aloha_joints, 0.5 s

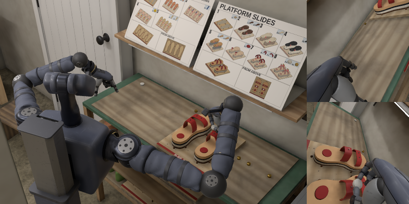R joints 116 99 -88 105 111 -85 -28, 388 -469 948, 0 -1 -100, 79 61 -1, 9, tips 18 30 107, 18 62 108, 6 44 65, -10 43 57, -22 42 52. L joints 85 48 -64 114 86 -76 16, 492 111 921, 0 0 -100, -64 77 0, 63, tips 15 6 124, 15 -100 125, 6 -43 74, -10 -41 66, -22 -39 60. Torso joints 512. Base. Camera -837 -717 1991, 74 32 -59, 39 -92 -1
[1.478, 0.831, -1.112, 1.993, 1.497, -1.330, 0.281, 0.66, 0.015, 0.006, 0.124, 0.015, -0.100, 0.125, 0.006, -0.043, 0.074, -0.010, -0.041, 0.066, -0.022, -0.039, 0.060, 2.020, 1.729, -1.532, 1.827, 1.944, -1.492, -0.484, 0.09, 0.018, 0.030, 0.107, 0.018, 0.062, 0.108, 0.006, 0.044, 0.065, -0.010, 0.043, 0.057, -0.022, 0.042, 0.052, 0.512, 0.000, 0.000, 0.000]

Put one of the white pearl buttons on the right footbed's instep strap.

[1.478, 0.831, -1.112, 1.992, 1.497, -1.330, 0.281, 0.66, 0.015, 0.007, 0.124, 0.015, -0.100, 0.126, 0.006, -0.044, 0.074, -0.010, -0.041, 0.066, -0.021, -0.039, 0.060, 2.014, 1.728, -1.540, 1.818, 1.953, -1.486, -0.512, 0.00, 0.017, 0.033, 0.105, 0.019, 0.057, 0.106, 0.006, 0.045, 0.065, -0.011, 0.043, 0.057, -0.022, 0.041, 0.052, 0.512, 0.000, 0.000, 0.000]
